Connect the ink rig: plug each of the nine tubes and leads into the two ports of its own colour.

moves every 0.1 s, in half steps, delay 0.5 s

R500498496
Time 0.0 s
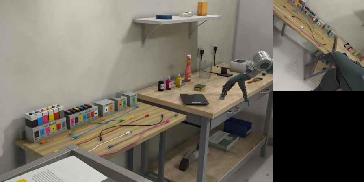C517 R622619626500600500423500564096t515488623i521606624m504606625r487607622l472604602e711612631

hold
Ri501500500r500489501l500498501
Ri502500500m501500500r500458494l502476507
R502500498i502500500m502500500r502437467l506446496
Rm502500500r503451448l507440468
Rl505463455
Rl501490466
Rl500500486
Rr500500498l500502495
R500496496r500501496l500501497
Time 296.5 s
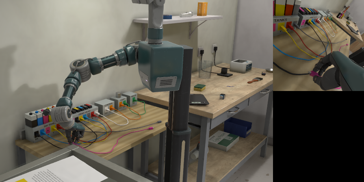C517 R422671607493599510547495588004t515537624i525556626m505555625r490542556l478541551e429592652

R475516566500516500500e492494533
R471516544500506500500
R474514524
R485510513
R494504506
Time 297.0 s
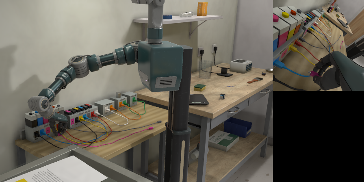C517 R403668623498600510571494571004t514537624i525556626m505555625r490542556l478541551e426591664

hold
hold
hold
R494500504
R487502511
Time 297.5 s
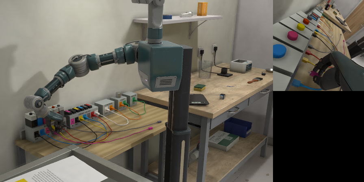C517 R397672632499600510574494567004t514537624i525556626m505555625r490542556l478541551e426591665

R485502515
R485502513
R487502513
R491500511500498502500
R493498509
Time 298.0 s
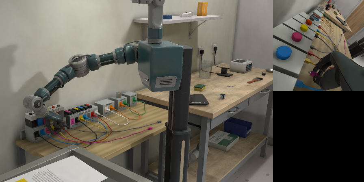C517 R395672634499600510574494567004t514537624i525556626m505555625r490542556l478541551e426592665

R494498506
R494498504
R494498504
R494498504
hold
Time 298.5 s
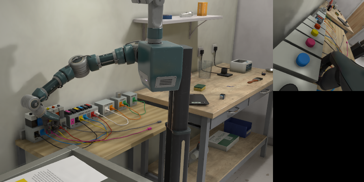C517 R391673637498600510573495568004t514537624i525556626m505555625r490542556l478541551e426592665

hold
hold
R494500504
R491500509
R489498511
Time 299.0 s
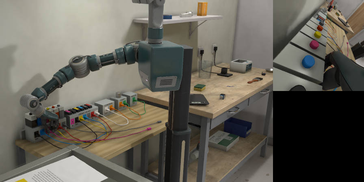C517 R390673638499600510573494568004t514537624i525556626m505556625r490542556l478541551e426592664

R487498511
R485500513
R483500513
hold
R487500511
hold
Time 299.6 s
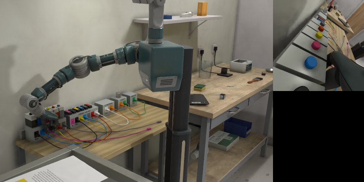C517 R389672638499600509573494568004t513537624i525556626m504556625r490542556l478541551e426593663

hold
R496498504
R504498498
R504498498
hold
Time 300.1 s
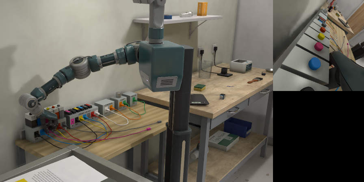C517 R388673639500600509573494568004t513538624i525557626m504556625r490542556l478541551e427593662

R502498500
hold
R502498500t505528487r500501500l500501500
Rt504521491i497489495m501491495r500500502l500500501
Rt502506498i499498499m501500499r500498506l501499503
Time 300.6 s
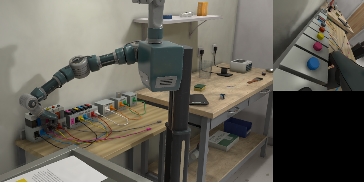C517 R388673639499600510574494567004t513538624i525557626m505556625r490542556l478541551e426592664

Rt501495500i500505499m501506500r500498505l501498507
Rt501493501i500506500m501506501r500499507l500499504
Rt501493501i499505500m501506501
Rt500496500i499502500m500502500r500499503l500500502
Rt500499500r500500502
Rt500501500m500499500r500500501
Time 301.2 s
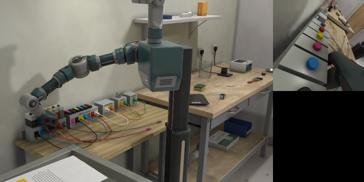C517 R388673639498600510573495568008t514536624i525559626m506559625r490541561l479540554e426592664

R504494498l501500501
R508490495
R517480489
R533470482500498500500l500499501
R556470478500494500500
